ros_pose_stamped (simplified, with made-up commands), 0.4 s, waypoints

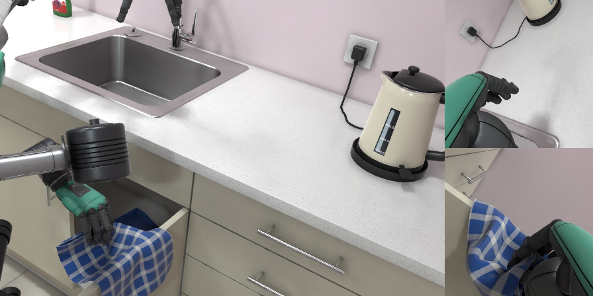R 381 -8 741, 24 -23 -94, 67 -67 33, 0, tips 8 53 117, 22 55 125, 2 64 128, -13 52 122, -28 54 109. L 485 187 1174, 0 0 -100, -100 0 0, 96, tips 15 12 123, 21 -106 124, 4 -106 125, -13 -107 122, -28 -104 102. Camera 361 -842 1485, 26 82 -51, 96 -23 13
right_pose: {position: {x: 0.3808, y: -0.0076, z: 0.7406}, orientation: {x: 0.910, y: 0.378, z: 0.068, w: 0.154}}
right_gripper: {position: 0.0000}
right_thumb: {thumb_x: 0.0081, thumb_y: 0.0528, thumb_z: 0.1175}
right_index: {index_x: 0.0221, index_y: 0.0545, index_z: 0.1245}
right_middle: {middle_x: 0.0017, middle_y: 0.0639, middle_z: 0.1276}
right_ring: {ring_x: -0.0130, ring_y: 0.0523, ring_z: 0.1219}
right_little: {little_x: -0.0275, little_y: 0.0535, little_z: 0.1092}
left_pose: {position: {x: 0.4853, y: 0.1871, z: 1.1745}, orientation: {x: 0.707, y: -0.707, z: 0.000, w: 0.000}}
left_gripper: {position: 0.0960}
left_thumb: {thumb_x: 0.0151, thumb_y: 0.0120, thumb_z: 0.1231}
left_index: {index_x: 0.0211, index_y: -0.1057, index_z: 0.1242}
left_middle: {middle_x: 0.0040, middle_y: -0.1062, middle_z: 0.1253}
left_ring: {ring_x: -0.0125, ring_y: -0.1069, ring_z: 0.1215}
left_little: {little_x: -0.0281, little_y: -0.1044, little_z: 0.1022}

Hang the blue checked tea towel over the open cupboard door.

right_pose: {position: {x: 0.3876, y: -0.0154, z: 0.7025}, orientation: {x: 0.910, y: 0.378, z: 0.069, w: 0.158}}
right_thumb: {thumb_x: 0.0198, thumb_y: 0.0763, thumb_z: 0.1032}
right_index: {index_x: 0.0195, index_y: 0.0343, index_z: 0.1145}
right_middle: {middle_x: 0.0045, middle_y: 0.0444, middle_z: 0.1186}
right_ring: {ring_x: -0.0117, ring_y: 0.0459, ring_z: 0.1189}
right_little: {little_x: -0.0270, little_y: 0.0540, little_z: 0.1091}
left_pose: {position: {x: 0.4856, y: 0.1870, z: 1.1747}, orientation: {x: 0.707, y: -0.707, z: 0.000, w: 0.000}}
